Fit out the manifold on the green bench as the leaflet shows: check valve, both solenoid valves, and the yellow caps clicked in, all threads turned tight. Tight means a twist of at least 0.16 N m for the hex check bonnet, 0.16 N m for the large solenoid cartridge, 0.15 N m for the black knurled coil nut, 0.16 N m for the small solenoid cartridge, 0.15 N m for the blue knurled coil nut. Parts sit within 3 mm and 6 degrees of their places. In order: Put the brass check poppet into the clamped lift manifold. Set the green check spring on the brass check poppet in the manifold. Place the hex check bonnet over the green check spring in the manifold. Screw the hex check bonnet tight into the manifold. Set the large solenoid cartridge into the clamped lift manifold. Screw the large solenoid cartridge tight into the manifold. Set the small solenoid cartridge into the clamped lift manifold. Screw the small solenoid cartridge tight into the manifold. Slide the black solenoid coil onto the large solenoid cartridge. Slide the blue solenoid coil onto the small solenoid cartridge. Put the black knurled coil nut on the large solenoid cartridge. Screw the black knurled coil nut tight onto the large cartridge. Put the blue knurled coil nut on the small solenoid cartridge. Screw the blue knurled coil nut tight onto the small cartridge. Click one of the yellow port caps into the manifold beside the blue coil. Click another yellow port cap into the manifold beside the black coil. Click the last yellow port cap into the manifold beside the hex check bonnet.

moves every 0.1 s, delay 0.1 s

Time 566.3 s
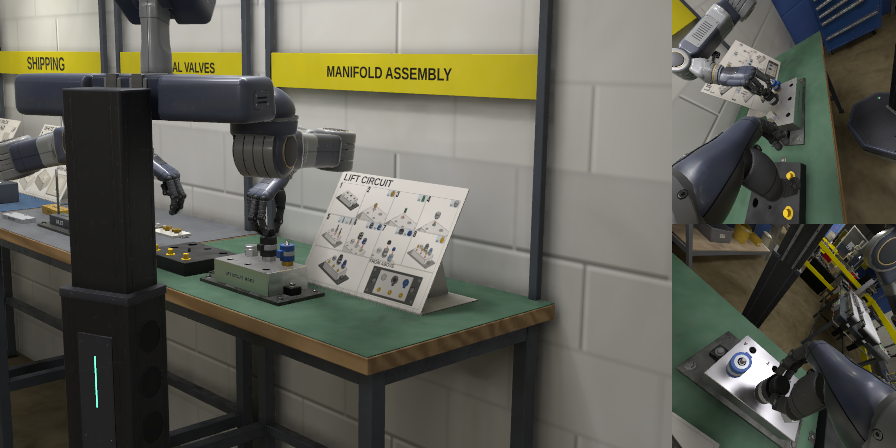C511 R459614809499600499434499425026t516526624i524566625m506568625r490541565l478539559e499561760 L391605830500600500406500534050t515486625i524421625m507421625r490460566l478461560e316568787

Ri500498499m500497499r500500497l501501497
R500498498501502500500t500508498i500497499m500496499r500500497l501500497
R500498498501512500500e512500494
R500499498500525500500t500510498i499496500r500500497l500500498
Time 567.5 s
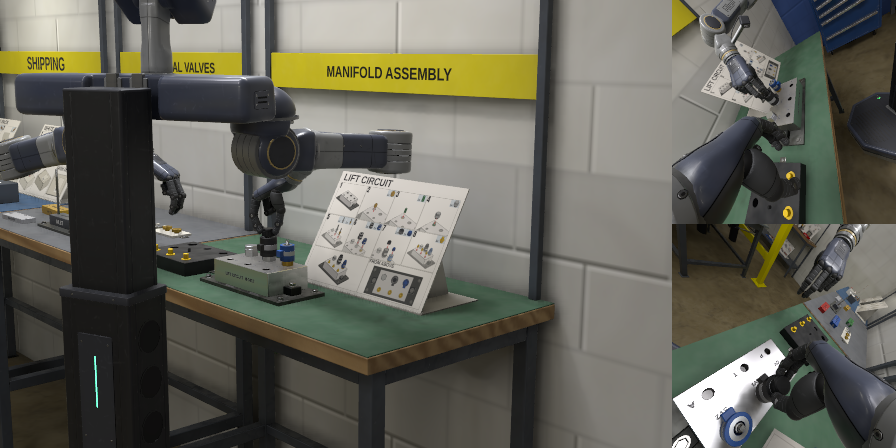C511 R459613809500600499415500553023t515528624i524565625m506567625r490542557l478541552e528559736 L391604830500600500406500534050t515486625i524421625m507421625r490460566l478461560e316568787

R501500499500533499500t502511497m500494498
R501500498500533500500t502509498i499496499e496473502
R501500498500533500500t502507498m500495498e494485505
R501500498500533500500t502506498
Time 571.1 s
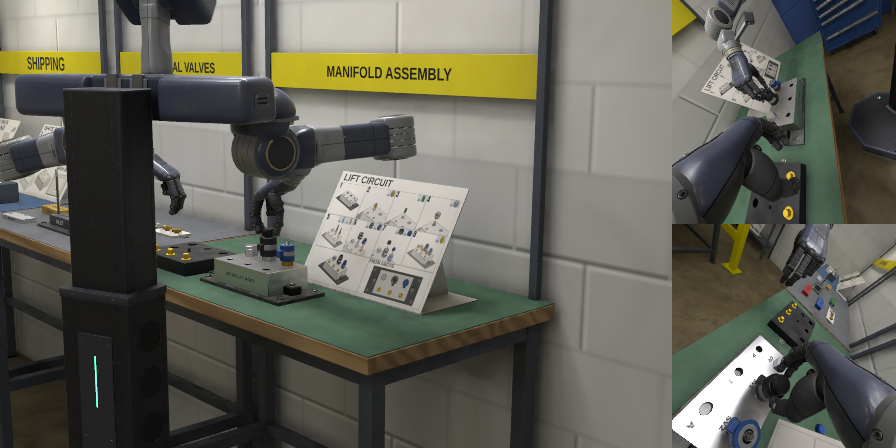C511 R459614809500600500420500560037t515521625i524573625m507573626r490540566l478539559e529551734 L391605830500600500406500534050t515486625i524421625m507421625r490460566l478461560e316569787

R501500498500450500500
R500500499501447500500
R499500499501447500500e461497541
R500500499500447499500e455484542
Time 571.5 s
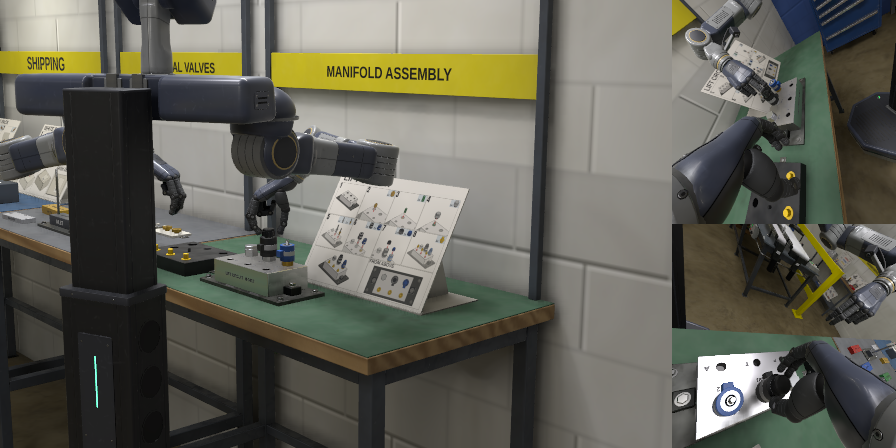C511 R459614809499600500401499489037t515521625i524573625m507573626r490540566l478539559e520566744 L391605830500600500406500534050t515486625i524421625m507421625r490460566l478461560e316568787

R501498500500450499500t500506500i500495500m500494500
R500497500501459499500
R500498499501471499500t500506500i500495500m500494500
R501499498500486498500t500502500i499500500m500499500
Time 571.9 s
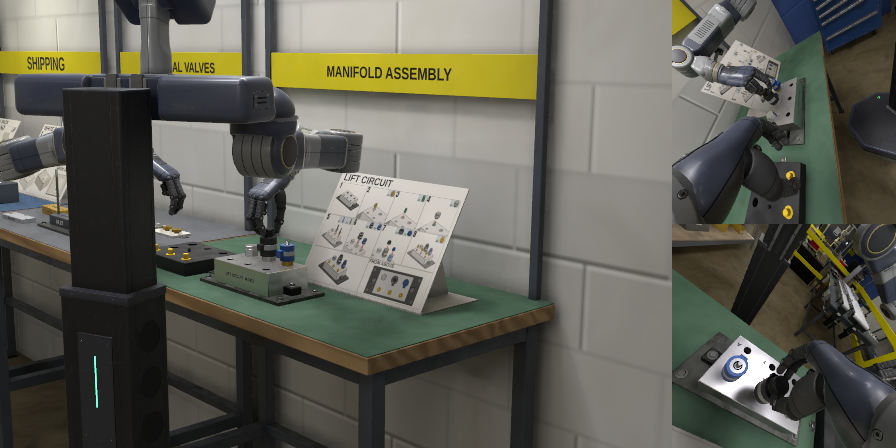C511 R459614809498600500429499430029t516524625i524569625m507567626r490540566l478539559e502561758 L391605830500600500406500534050t515486625i524421625m507421625r490460566l478461560e316568787

Rt500507498i499498499m500498499r500500499l501500499
Rt500513497i499496499m499496498r500500497l501500497
R501499499501500499500t500516495i500494498m499494497
R500499498501505500500r500500497
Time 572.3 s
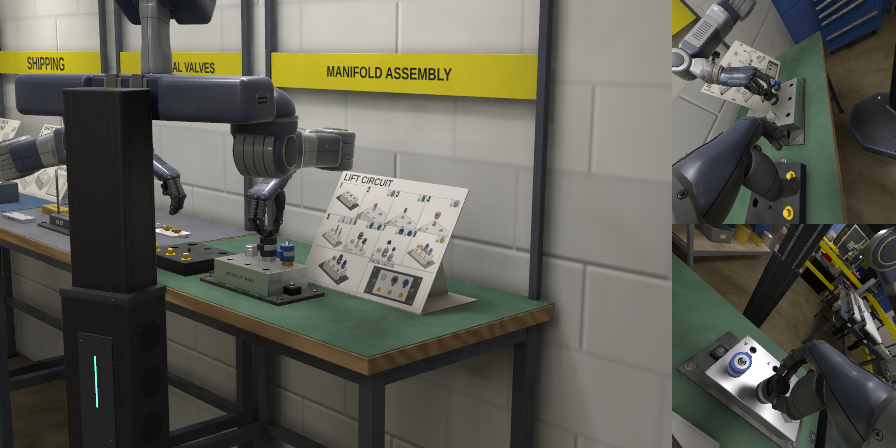C511 R459614809500600499434499425025t516526624i523566625m506567625r490540564l479539557e498560761 L391605830500600500406500534050t515486625i524421625m507421625r490460566l478461560e316568787

R500499498501516500500t500516496i500494499m500492497r500500497l501501498e516499492
R500499498500529500500t501515496l501501498
R500499498500543500500r500500497l500501498
R500499497500551500500r500500497l500500498e545508465
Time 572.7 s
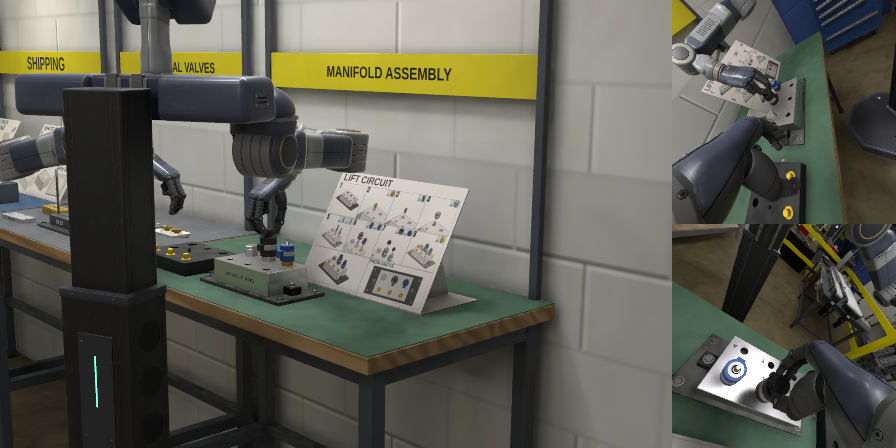C511 R459614809500600500414500450024t516527624i524565625m506566625r491540561l479540555e505561757 L391605830500600500406500534050t515486625i524421625m507421625r490460566l478461560e316568787

R500499497501554500500
R500500498500553500500t501514497m500493498r500501498l500501498e536497463
R500499498500550501500t502515497m500492498
R500499498501546500500r499501498e521475475
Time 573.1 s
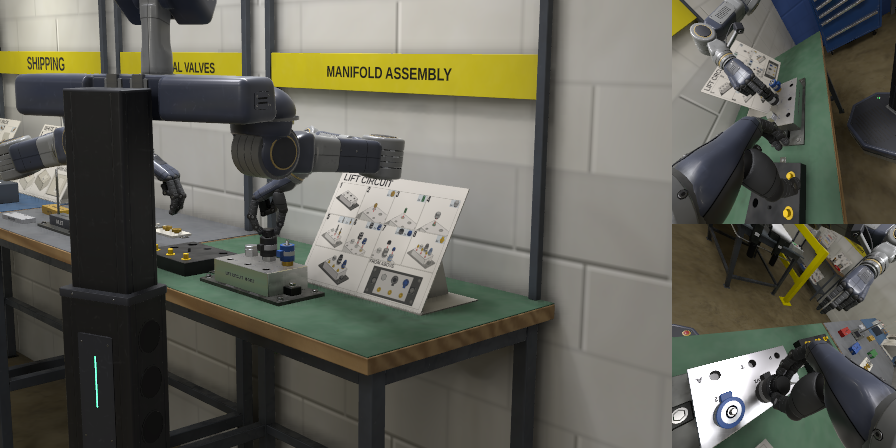C511 R459614809500600499403500526024t515527624i524565625m506567625r491540558l479541552e524562741 L391605830500600500406500534050t515486625i524421625m507421625r490460566l478461560e316569787

R500500498501541500500t503514496r499501499l500501499
R501500498500536500500t503512497i499496499m500494498e505464492
R501500498500533500500t503508498i499498499m500496498r500501499
R501500498500532499500t502506499m500496499r500502499e495474503
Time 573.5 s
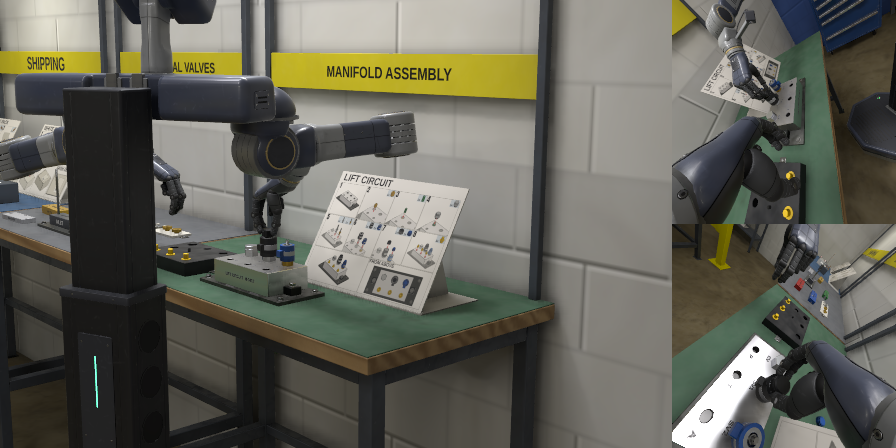C511 R459614809499600500435500576024t515527624i524566625m507567625r490541557l478542551e530550734 L391605830500600500406500534050t515486625i524421625m507421625r490460566l478461560e316568787

R501500498500532499500e493486507
R501501499500533499500t502508498i499496499m499493498
R501501499500536499500t502508498i499495499m499491497
R502500499500541499500e481497523
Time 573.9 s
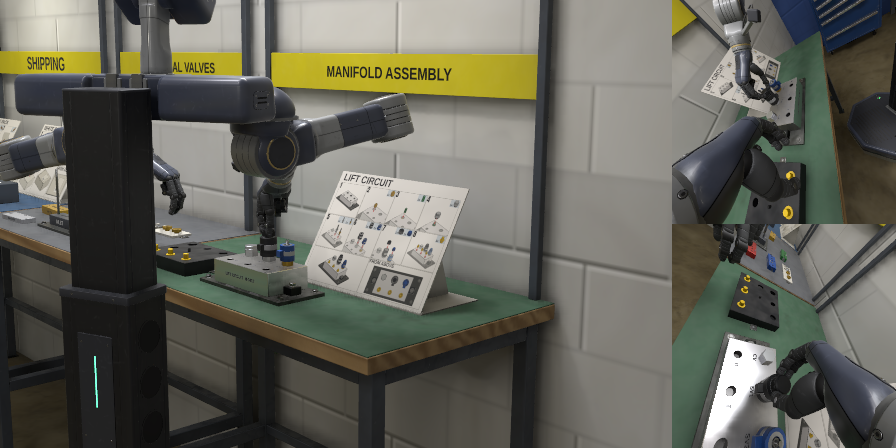C511 R458614809499600500478500598024t516528624i523566625m506568626r490543556l478542551e527542736 L391605830500600500406500534050t515486625i524421625m507421625r490460566l478461560e316568787

R502500499500545499500t501508498
R502500499500550498500t501509498i499494499m500491497e466501535
R502500499499553498500
R502499499499555499500t500509498e456507535
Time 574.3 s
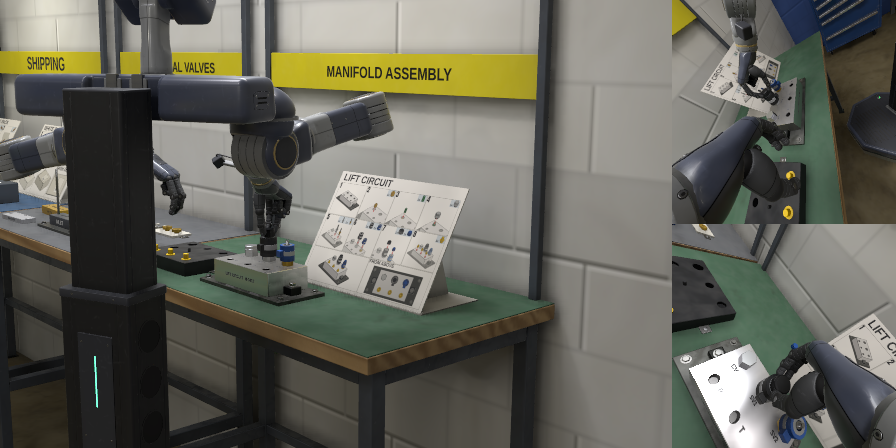C511 R458614809498600500546501589023t517528624i523566625m506567625r490543556l478542551e517541747 L391605830500600500406500534050t515486625i524421625m507421625r490460566l478461560e316568787

R502499498499555499500t499508498
R502500498499554498500t499508498i499496499m500494498e457512526
R501500497499552498500t499507498m500495499e457502521
R501500496499544499500t499506498i500497499e463489514
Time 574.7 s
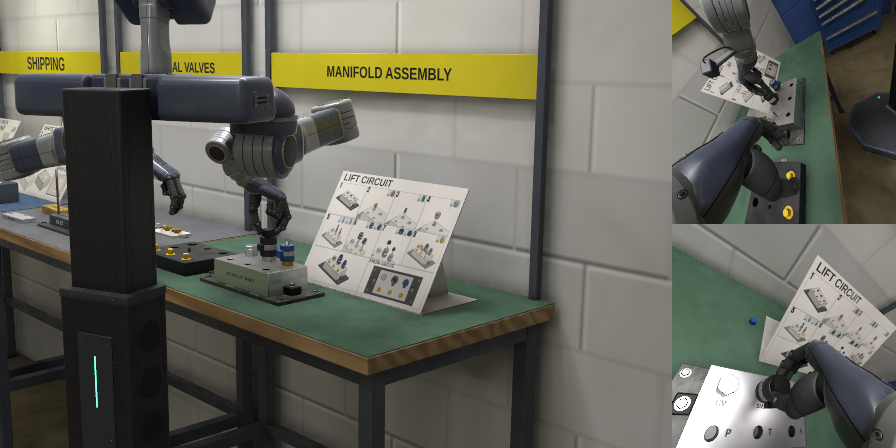C511 R459614810499600500596501528023t517528624i523565625m507567625r490543556l478542551e500546760 L391605830500600500406500534050t515486625i524421625m507421625r490460566l478461560e316568787

R501499497499531499500t499504499i500498499m500496499e472486508
Rt500501500i500499500m500499500
R500499497500499500500t500499500i500501500m500501499
R500499497500486500500t500498500i499502500m500502499e504492497
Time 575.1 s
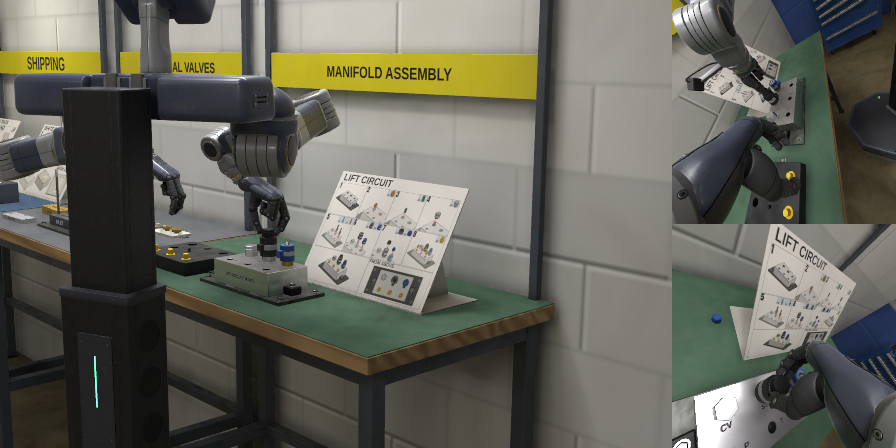C511 R459614810500600500600500492025t518527624i524566625m507567626r490543556l478542551e488541764 L391605830500600500406500534050t515486625i524421625m507421625r490460566l478461560e316568787

R500499497500474500500t499497500i499503500m500503500
R501499498500461500500t499496500i499504500m500504500
R501499499500451500500t498496500i500505500r500500503l500500503e528484484
R501499498500447500500i501504500r500499504l501498505
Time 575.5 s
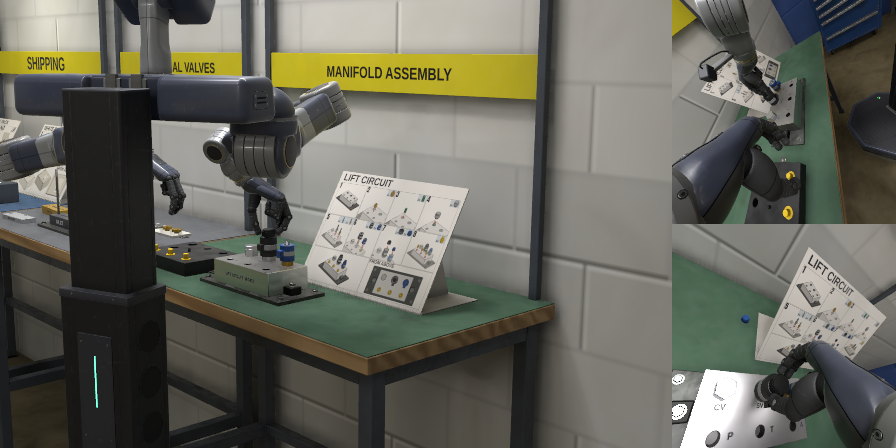C511 R459614809499600500593501537033t517523624i523570625m507571625r490543556l478542551e494537761 L391605830500600500406500534050t515486625i524421625m507421625r490460566l478461560e316568787

R501499498500447500500i501502500r500498507l500499503e536487475
R501499498501447500500l501498505
R501499498501447500500t499500500r500500503l500499504e538494468
R501500498500449500500r500500502l501499503
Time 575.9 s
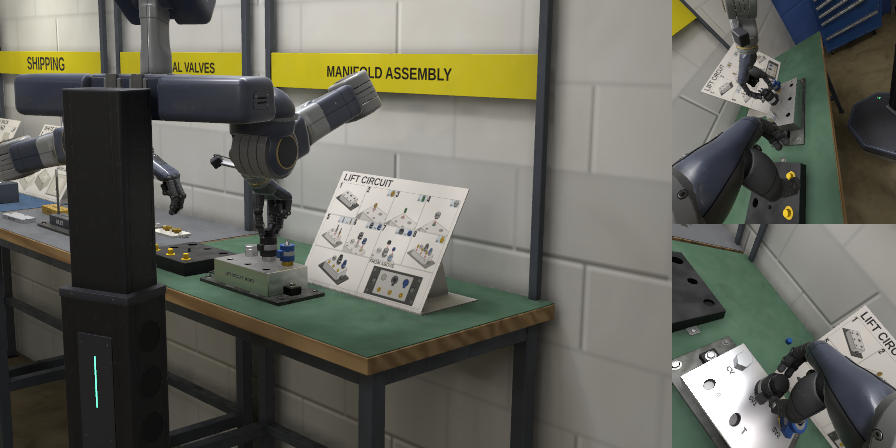C511 R459614809500600499538501593037t516521624i524573625m507572625r490541563l479540557e510531750 L391605830500600500406500534050t515486625i524421625m507421625r490460566l478461560e316568787

R501500498500452501500r500500502l500500502e523493473
R501499499500460501500
R501498500501468501500r500499501
R501499500501471501500m499500500r500499501
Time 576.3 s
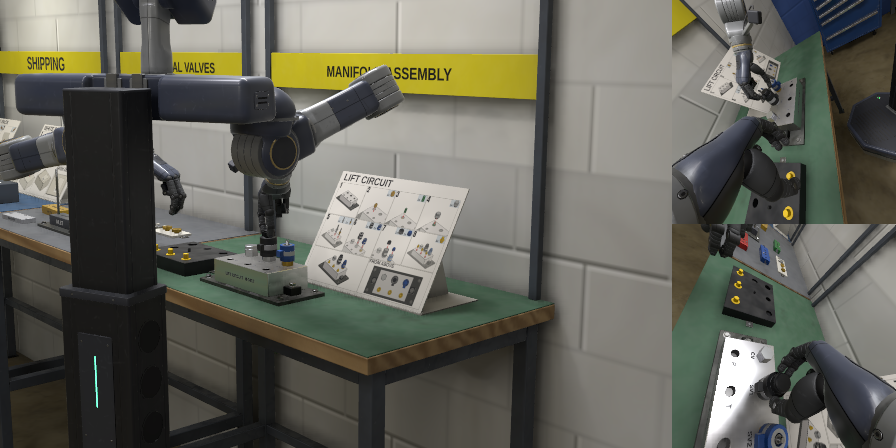C511 R459614808500600499473501596037t515521624i524573625m507573625r490541565l479539560e521529739 L391605830500600500406500534050t515486625i524421625m507421625r490460566l478461560e316568787

R501499500501472500500
R501499499500471500500e518545493
R501500499500469500500e515561496
R502500498500468501500
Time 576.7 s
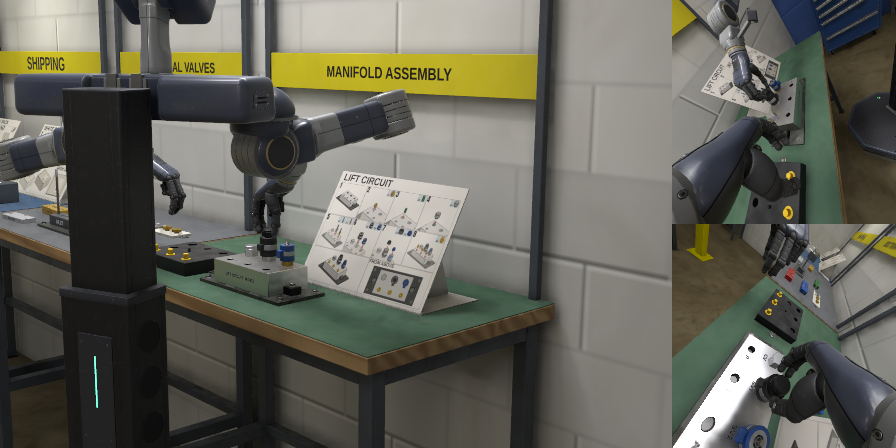C511 R459614809500600499435500576037t515521624i524573625m506573625r490540566l479539560e527540735 L391605830500600500406500534050t515486625i524421625m507421625r490460566l478461560e316568787

R501500498500464500500
R500499499501458500500m501500500
R500500499501453500500e478520527
R501500499500449500500
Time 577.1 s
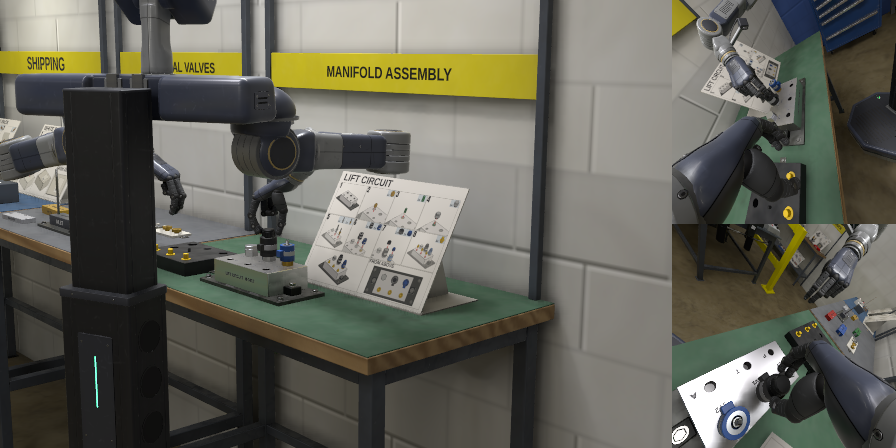C511 R459614809499600500404499528037t515521624i524573625m506573625r490540566l479539560e527559738 L391605830500600500406500534050t515486625i524421625m507421625r490460566l478461560e316568787

R501499500500447499500
R500500499501446499500e454495541
R500499499501450499500t500505500i500496500m500495500
R500498499500459499500
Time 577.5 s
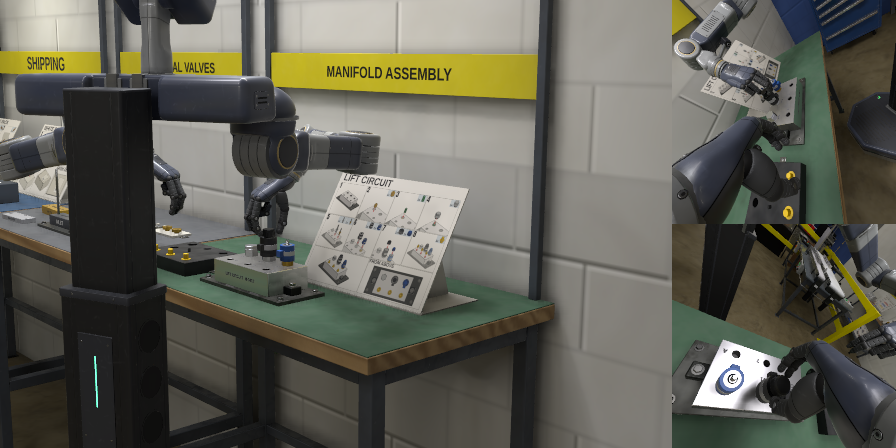C511 R459614809499600500412499452037t515521624i524573625m507572625r490540566l479539560e511561753 L391605830500600500406500534050t515486625i524421625m507421625r490460566l478461560e316568787

R501498499500471499500t500505500i500496500
R501499499500486499500t500499500i500496500m500497500
Rt499501499i500501500m499500500
Rt500507499i500499500m499498500r500500499l500500499
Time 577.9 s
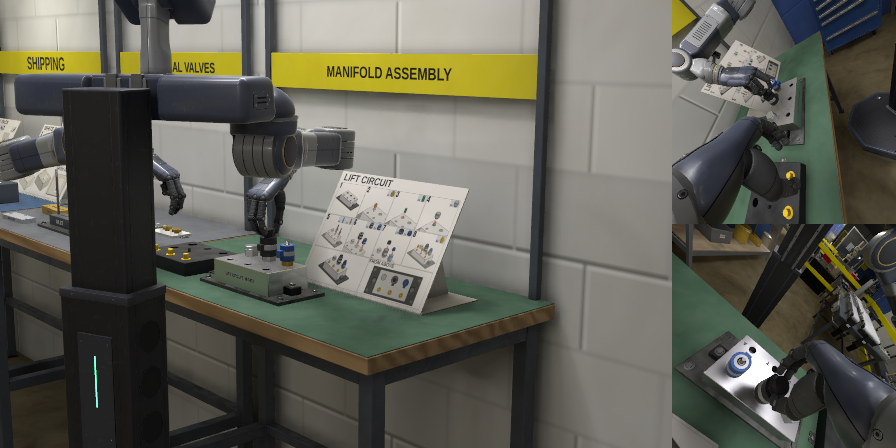C511 R459614809498600499434498425029t516523625i524568625m507567625r490540566l479539560e499560761 L391605830500600500406500534050t515486625i524421625m507421625r490460566l478461560e316568787

Rt500512497i499497499m500496498r500500497l501500497
Rt500507499i500498500m500498499
R500499498501501499500t500507499i500499500m500497499r500500497
R500499497501511500500t501508498i500498500m500496499r500500497l500500498e511498496
